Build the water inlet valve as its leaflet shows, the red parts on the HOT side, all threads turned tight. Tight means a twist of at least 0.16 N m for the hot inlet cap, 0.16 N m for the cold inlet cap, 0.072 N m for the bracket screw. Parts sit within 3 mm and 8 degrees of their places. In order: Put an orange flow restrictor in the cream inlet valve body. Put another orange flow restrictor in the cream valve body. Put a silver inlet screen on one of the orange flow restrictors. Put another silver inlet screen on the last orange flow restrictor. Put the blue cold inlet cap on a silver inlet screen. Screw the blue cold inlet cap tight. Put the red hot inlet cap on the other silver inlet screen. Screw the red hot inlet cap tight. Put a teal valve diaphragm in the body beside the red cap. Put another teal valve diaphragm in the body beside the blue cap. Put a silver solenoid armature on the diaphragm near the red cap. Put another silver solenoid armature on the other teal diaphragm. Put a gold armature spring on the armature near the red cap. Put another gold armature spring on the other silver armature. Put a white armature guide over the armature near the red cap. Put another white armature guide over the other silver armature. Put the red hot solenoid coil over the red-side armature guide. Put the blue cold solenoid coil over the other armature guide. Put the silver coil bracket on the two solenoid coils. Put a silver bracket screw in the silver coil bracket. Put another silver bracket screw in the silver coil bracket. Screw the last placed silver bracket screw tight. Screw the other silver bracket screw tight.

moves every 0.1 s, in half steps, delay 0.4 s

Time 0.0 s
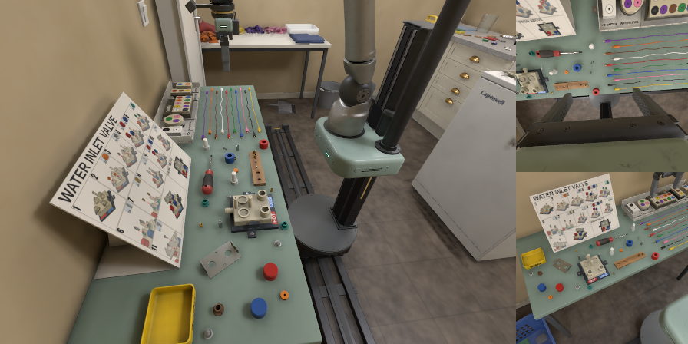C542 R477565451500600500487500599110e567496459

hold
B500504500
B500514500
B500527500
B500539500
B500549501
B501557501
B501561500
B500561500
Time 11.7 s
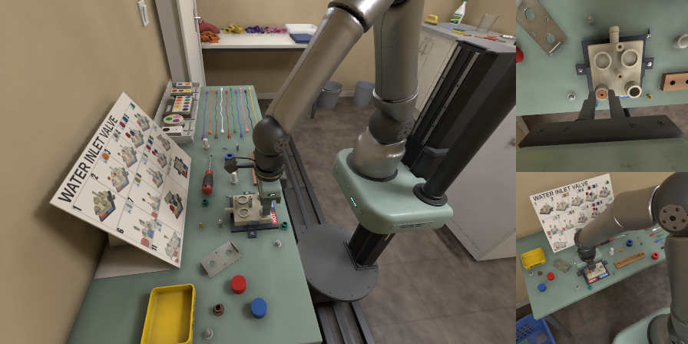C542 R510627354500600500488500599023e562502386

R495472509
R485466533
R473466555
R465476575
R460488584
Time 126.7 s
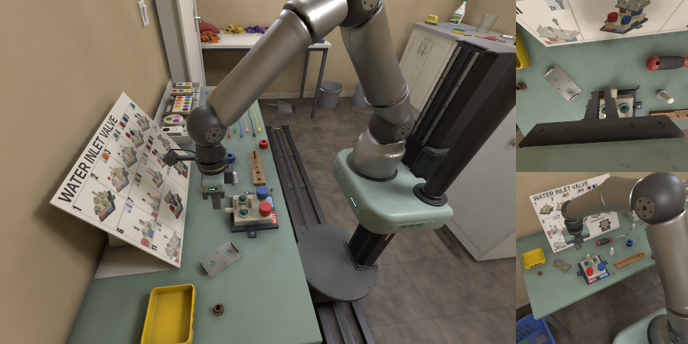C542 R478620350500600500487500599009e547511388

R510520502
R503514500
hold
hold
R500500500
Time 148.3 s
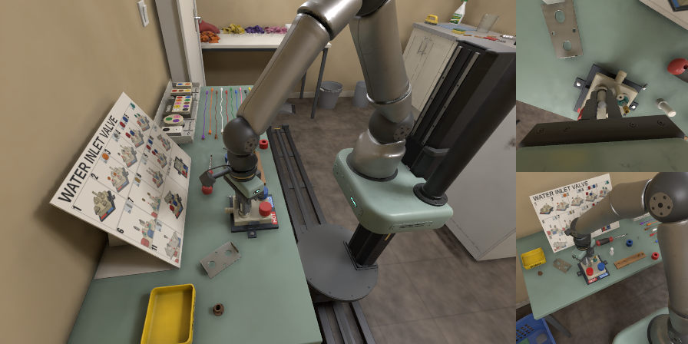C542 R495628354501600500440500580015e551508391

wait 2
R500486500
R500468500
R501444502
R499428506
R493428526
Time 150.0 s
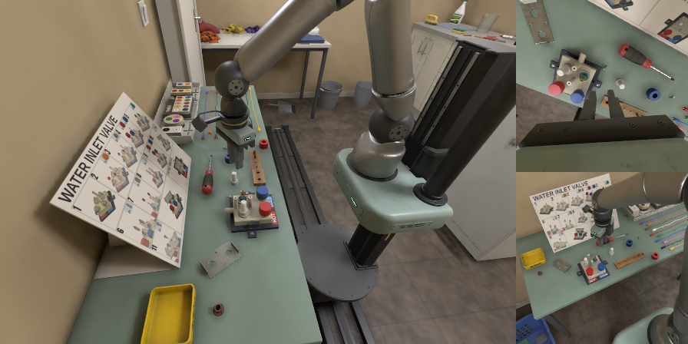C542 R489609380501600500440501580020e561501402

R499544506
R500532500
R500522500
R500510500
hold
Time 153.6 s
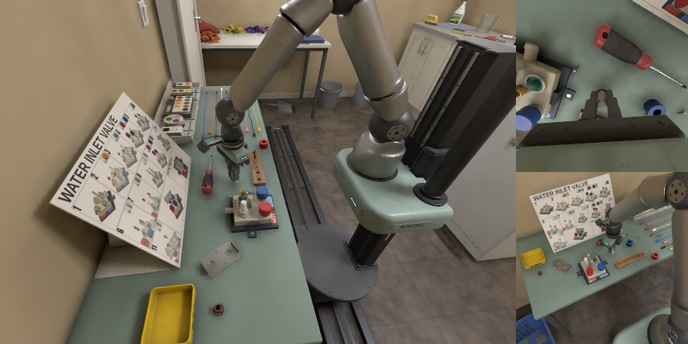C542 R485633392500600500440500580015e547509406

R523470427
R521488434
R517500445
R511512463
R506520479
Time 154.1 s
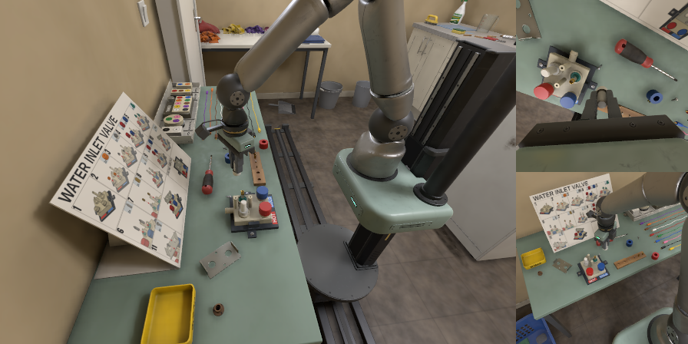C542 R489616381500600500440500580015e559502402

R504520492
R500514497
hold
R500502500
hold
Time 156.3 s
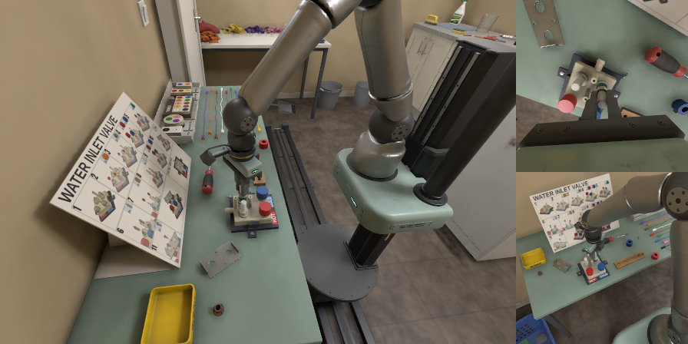C542 R494623366500600500440500580015e554505396

hold
R500504500
R499506498
hold
R500502500
R500506500
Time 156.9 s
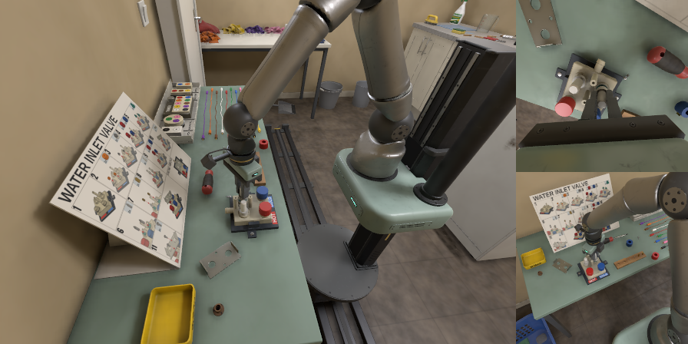C542 R494626366500600500440500580015e553506396

R500508500
R500506500
hold
hold
R500500500500500500510
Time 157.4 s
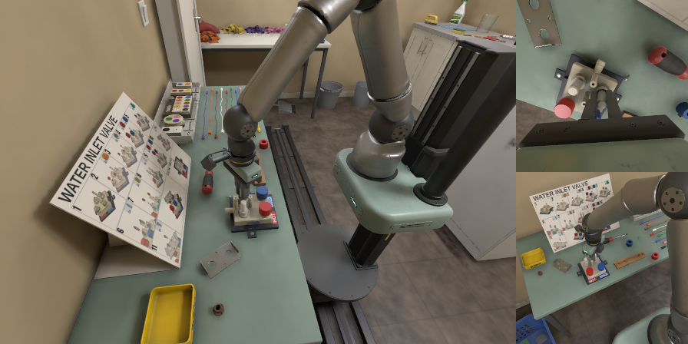C542 R494627366500600500440500580015e552506396

R500500500500500500505
hold
hold
hold
hold
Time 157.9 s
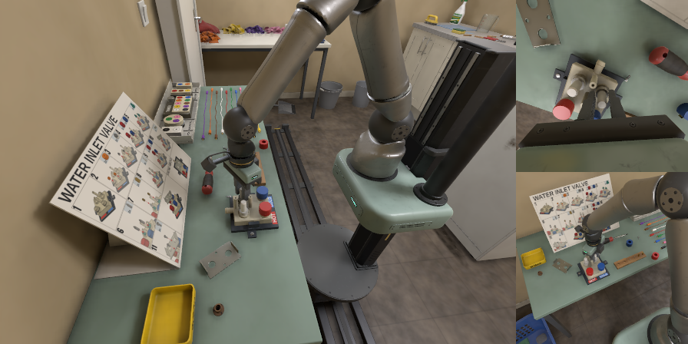C542 R494628366500600500440500580023e552506396

hold
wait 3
R500484500
R500466500
R501440504500502500500
R502426512500504500500
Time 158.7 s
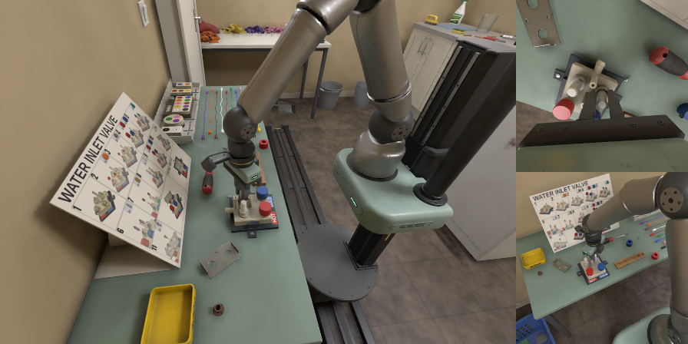C542 R494628366500600500440500580020e552506396

R511444545500506500500
R517472579500510500500
R520490597500512500500
R521498602500514500500
R521500602500514500500
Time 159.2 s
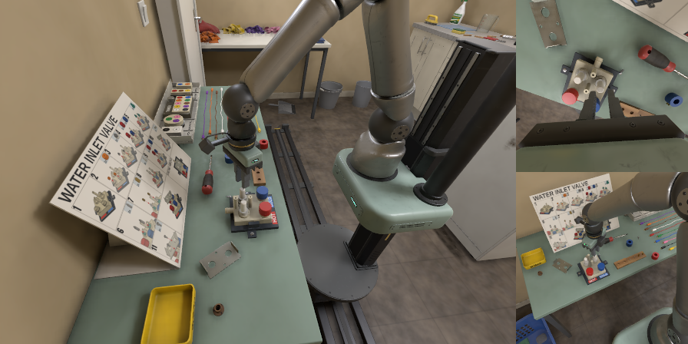C542 R494614368500600500441500581020e559502397

R521500602502514499500
R522500600502516499500
R521500602500516500500
R521500602500516500500
R521500602500516500500
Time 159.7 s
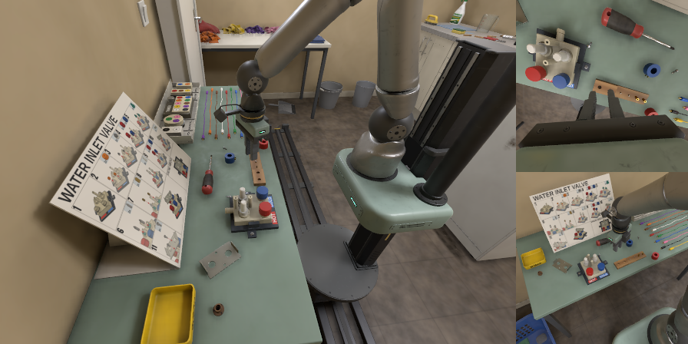C542 R500612395500600500452500588020e570497405

R522500600500516500500
R521504599502514499500
R519520590502514499500
R516540577500514500500
R512556552500510500500
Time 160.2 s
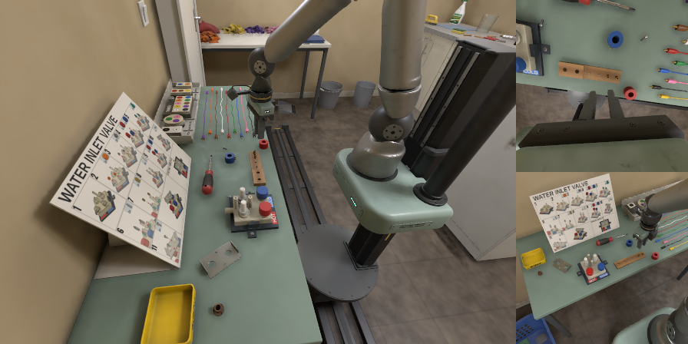C542 R506612423500600499466500594020e575496410

R504564527502508499500
R502560512503506500500
R501548504501504502500
R501534502
R500524500500502500500
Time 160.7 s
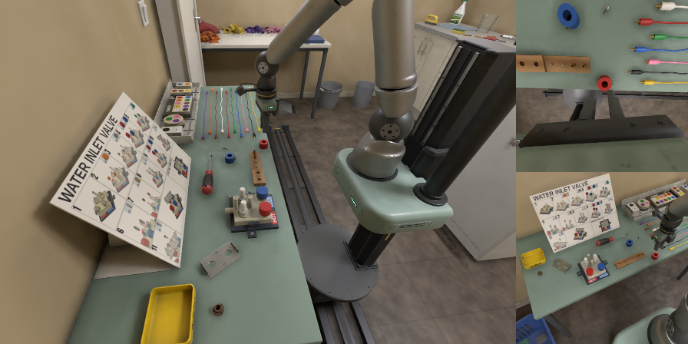C542 R511620443500600499476501597020e570498418

R500512500
hold
hold
R500500500500500500532
hold
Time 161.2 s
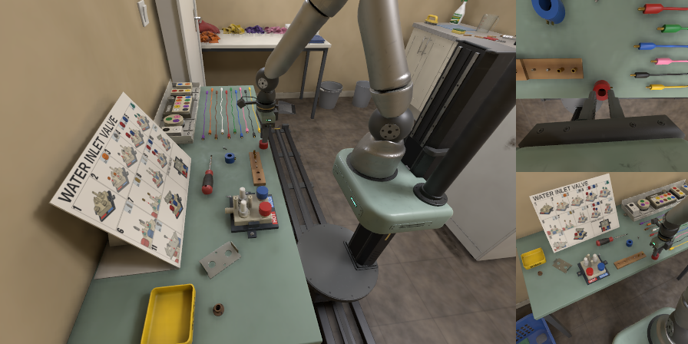C542 R511632444500600500480500598020e562502421

hold
hold
hold
R500508500
R500518500
R497520500
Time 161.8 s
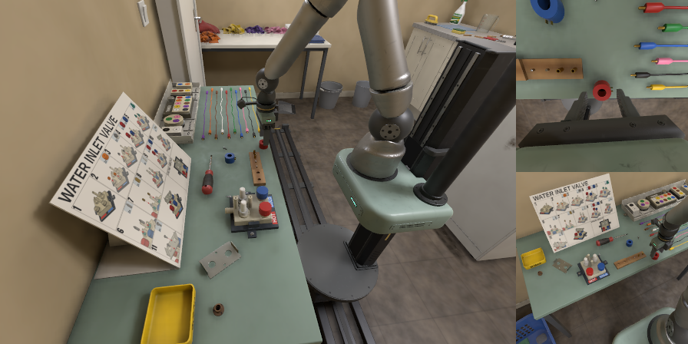C542 R511633444500600500480500598052e562503422

R497514500
R500508500
hold
hold
hold
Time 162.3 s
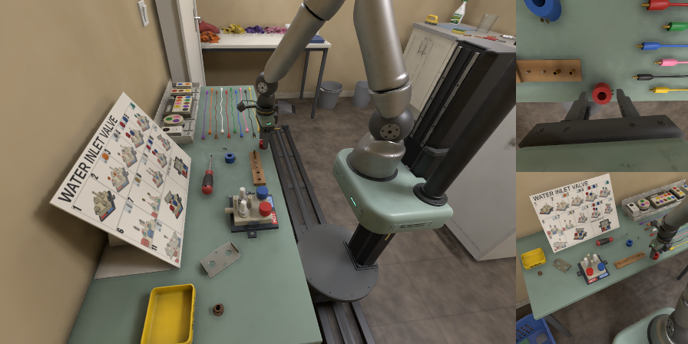C542 R511636444500600500480500598052e559504423

R500500500500500500480
hold
hold
R500500500500500500495
hold
hold
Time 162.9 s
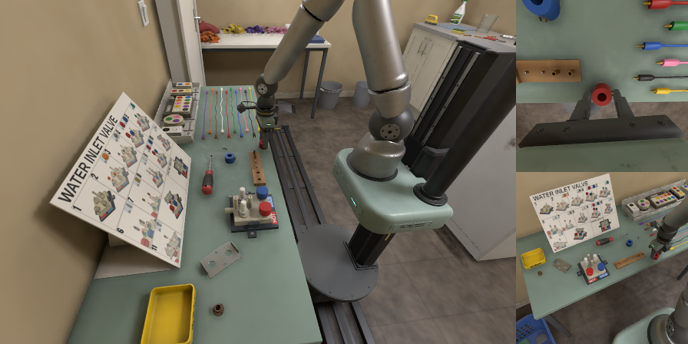C542 R511637444500600500480500598035e559504423

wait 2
R499484498500504500500
R499466496500510500500
R498444478500520500500
R494430461500528500500
R489432439500536500500
R487442420500544500500
R485456409499548498500
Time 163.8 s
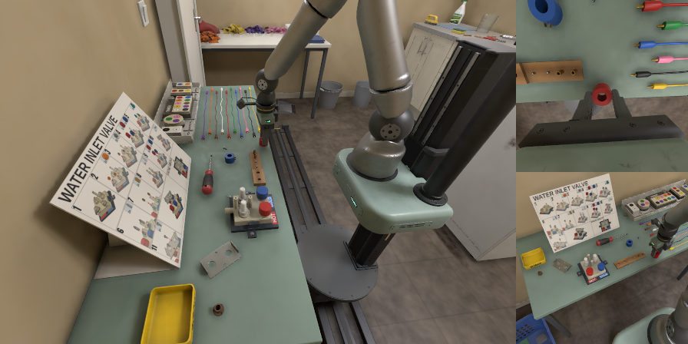C542 R511632443500600500486500599035e561503421

R484466405499550498500
R483474400500554500500
R484482397500556500500
R482486399498558501500
R482490399498558501500
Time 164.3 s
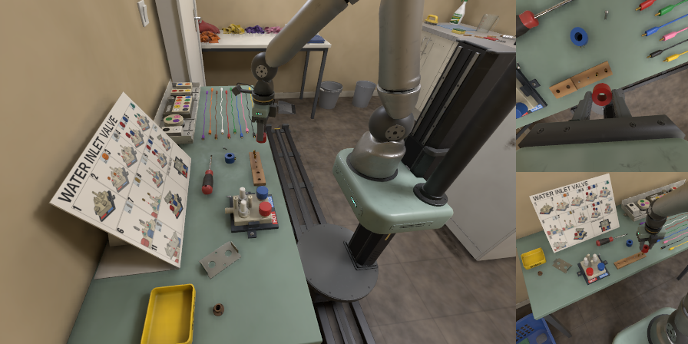C542 R507616423500600500525500597035e573497410

R484494397498556501500
R481496397500556500500
R482498399499554498500
R485500399498550501500
R484500405498544501500e477512472
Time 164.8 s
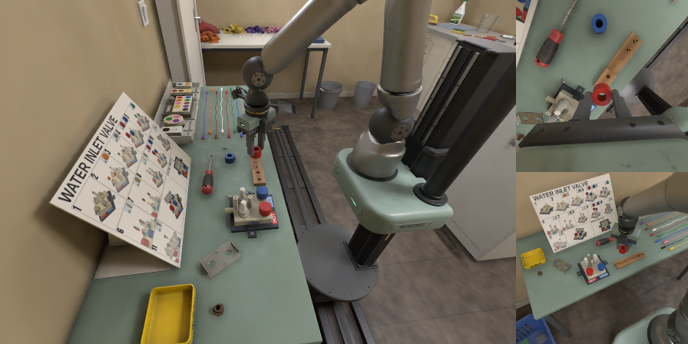C542 R502611395500600500571500570035e573496402

R485500412500538500500
R487502423500532500500
R490506436498524501500
R492512455498516501500
R496518473500512500500
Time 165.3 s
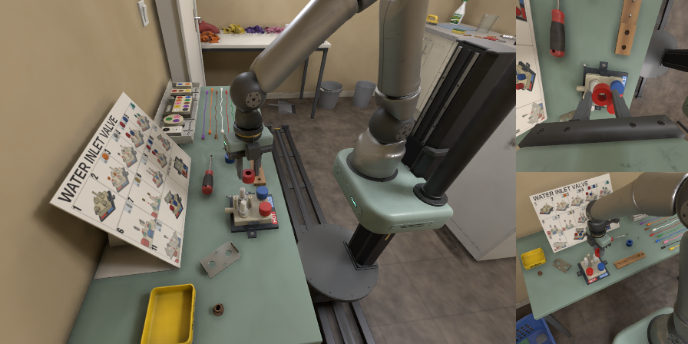C542 R497611367500600500595500530035e567499393

R497518487
R499514496
hold
hold
hold
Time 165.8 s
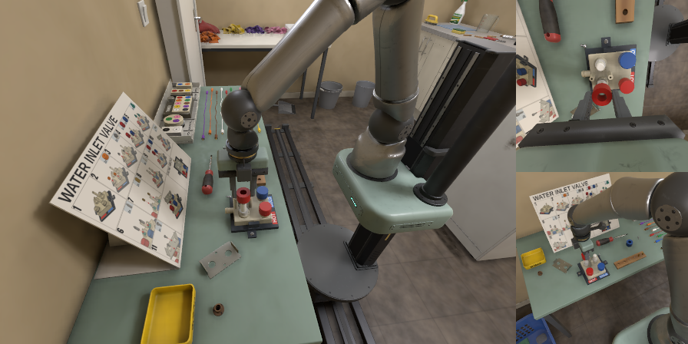C542 R495614354500600500599500512035e562503386

R501502502
R500504500
R500504500
R500504500
R500512500
R500524500
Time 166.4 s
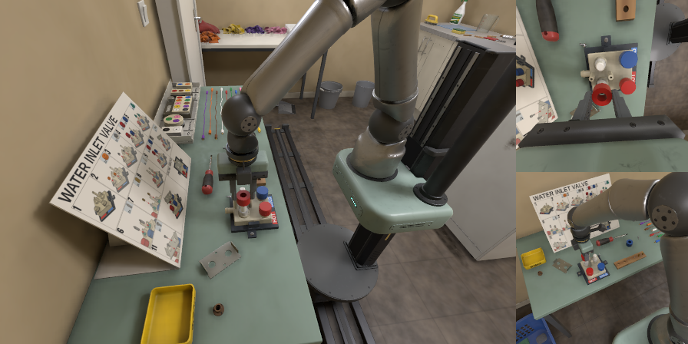C542 R495616354500600500599500512035e561503385

R500530500
R500530500
R500524500
R500518500
hold
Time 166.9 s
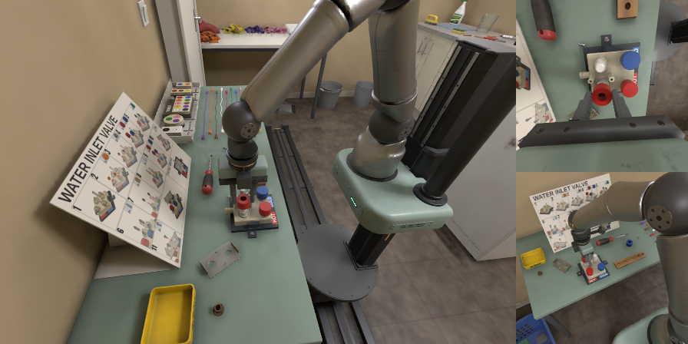C542 R495620354500600500599500512035e559504384

hold
hold
R500500500500500500510
R500500500500500500505
hold
hold
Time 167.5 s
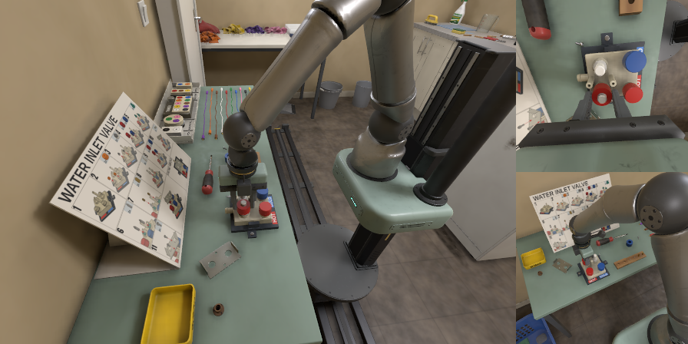C542 R495625354500600500599500512035e557506383

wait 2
R499486506500502500512
R495470517
R488464546500504500500
R481468575500506500500
R477478596500506500500
R475490603500508500500
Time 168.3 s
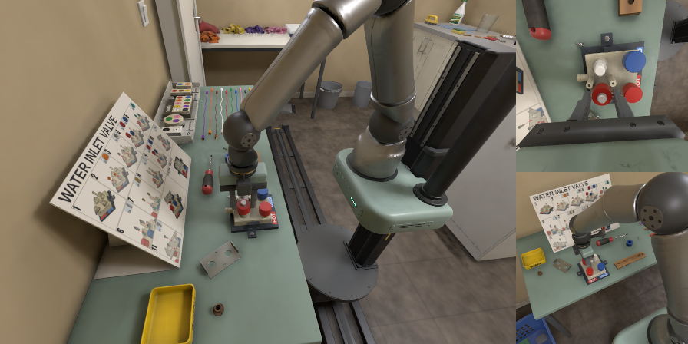C542 R495624354500600500599500512040e557506383

R475498605500510500500
R475502605500510500500
R475504605500508500500
R474508604500508500500
R475516603500510500500
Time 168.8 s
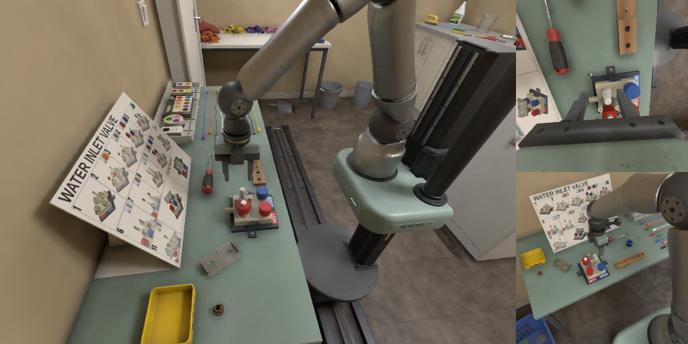C542 R490616375500600500600500506052e560503392

R477524599500508500500
R480532586500506500500
R483540568501506502500e464522532
R487544547501506502500
R493544529
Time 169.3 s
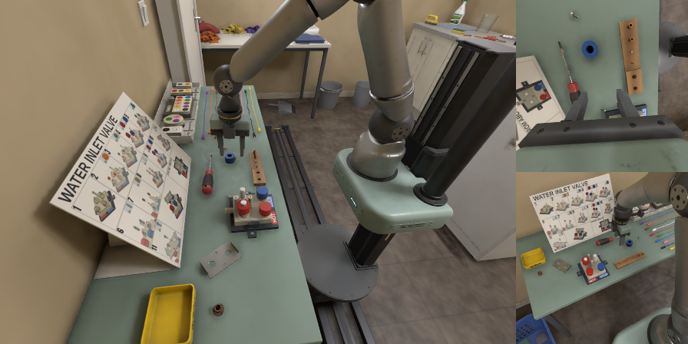C542 R483618404500600499600500497052e555504401

R496536511
R500524503
R500512500500502500500
R500504500
hold
